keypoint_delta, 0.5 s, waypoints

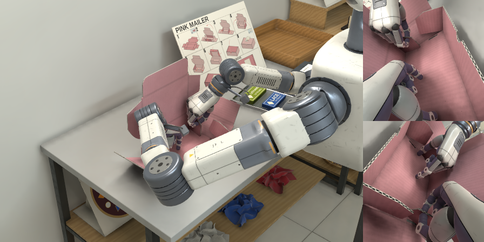R 48 924 1409, -21 95 24, -79 -2 -62, 0, tips 18 37 105, 19 51 107, 7 45 63, -10 43 56, -22 42 51. L -34 950 1277, -1 100 0, -45 0 -89, 48, tips 14 -6 124, 14 -94 125, 7 -44 74, -10 -40 66, -21 -39 59. Base. Camera 967, 0 54 84, 100 0 0

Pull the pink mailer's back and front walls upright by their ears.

R497513502506502500506502500t503520488i505481485m500500500r500499500l501500500 L499431476533501530511495486t503485482i502522482m500500499r500500500l499500499 B500500500
